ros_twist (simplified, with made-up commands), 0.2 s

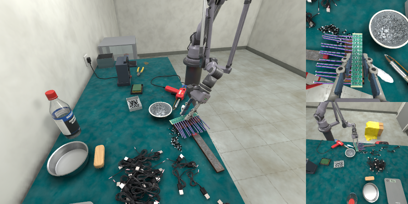R 438 176 797, 50 -26 -83, -47 -88 0, 29. Camera 934 398 1282, -60 -52 -61, -63 77 -4

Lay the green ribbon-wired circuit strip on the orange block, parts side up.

twist: {linear: {x: -0.004, y: 0.003, z: -0.060}, angular: {x: 0.00, y: 0.00, z: 0.00}}
gripper: {position: 0.025}
